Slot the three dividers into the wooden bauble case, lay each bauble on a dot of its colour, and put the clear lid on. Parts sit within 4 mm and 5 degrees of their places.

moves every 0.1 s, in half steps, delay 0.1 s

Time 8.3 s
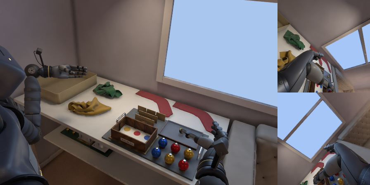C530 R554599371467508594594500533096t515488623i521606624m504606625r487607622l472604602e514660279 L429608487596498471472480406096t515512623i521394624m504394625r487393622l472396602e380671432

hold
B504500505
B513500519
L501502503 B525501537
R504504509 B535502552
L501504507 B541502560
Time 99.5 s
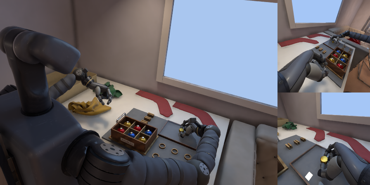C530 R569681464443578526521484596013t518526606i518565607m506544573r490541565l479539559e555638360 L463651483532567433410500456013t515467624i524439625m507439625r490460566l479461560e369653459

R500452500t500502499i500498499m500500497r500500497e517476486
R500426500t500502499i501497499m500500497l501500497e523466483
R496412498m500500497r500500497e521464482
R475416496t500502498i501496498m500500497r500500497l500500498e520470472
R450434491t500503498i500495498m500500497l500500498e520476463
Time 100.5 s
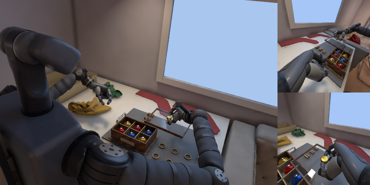C530 R545658460444578526522484596012t518528606i518565607m506545564r490541557l479540552e562630346 L463651483532567433410500456013t515467624i524439625m507439625r490460566l479461560e369653459

R399498484t501509497
R399500484
R398502486i501490496r500501499
R403504486e497504510
R407508486
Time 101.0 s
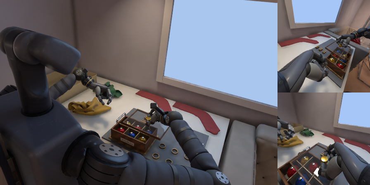C530 R518659456444578526521483596012t518528607i518565608m506545563r490542556l478541551e563630343 L463651483532567433410500456013t515467624i524439625m507439625r490460566l479461560e369653459

R427508488
R448508490
R474502497
hold
hold
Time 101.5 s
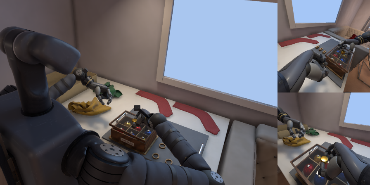C530 R503660454443578526522484596012t518528607i517564608m506545563r490543556l478541551e561634346 L463651483532567433410500456013t515467624i524439625m507439625r490460566l479461560e369653459

R501500498
hold
hold
hold
R503508499500496500500
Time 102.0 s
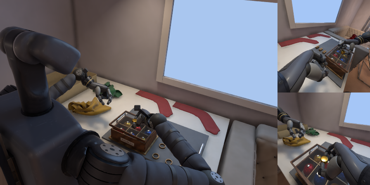C530 R503661454443578526521484596012t518528607i517564608m506545563r490543556l478541551e561634346 L463651483532567433410500456013t515467624i524439625m507439625r490460566l479461560e369653459

R504518497501494498500
R503522499499496497500
R501520498498498499500
R498518499500498500500
R498518499t500507497i501493497
